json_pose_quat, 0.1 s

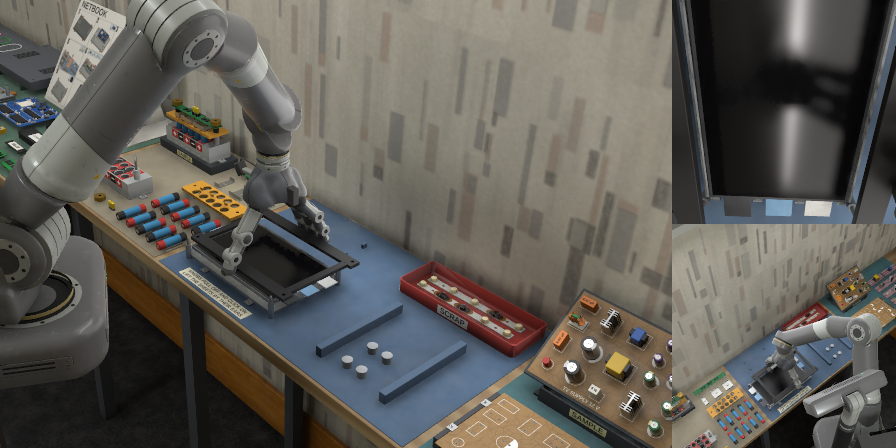R 470 233 67, 0 -1 -100, 88 47 0, 152, tips 0 -104 169, 30 101 172, 0 101 172, -30 101 172. Base. Camera 222 -1080 899, 23 83 -50, 97 -25 3
{"arm": {"position": [0.470, 0.233, 0.067], "rotation": [0.004, 0.515, 0.857, -0.002], "gripper": 0.152, "thumb": [0.000, -0.104, 0.169], "index": [0.030, 0.101, 0.172], "middle": [0.000, 0.101, 0.172], "ring": [-0.030, 0.101, 0.172]}, "base": [0.000, 0.000, 0.000]}

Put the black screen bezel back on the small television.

{"arm": {"position": [0.456, 0.261, 0.067], "rotation": [0.002, 0.514, 0.858, -0.001], "thumb": [0.000, -0.088, 0.177], "index": [0.030, 0.093, 0.176], "middle": [0.000, 0.093, 0.176], "ring": [-0.030, 0.092, 0.176]}}
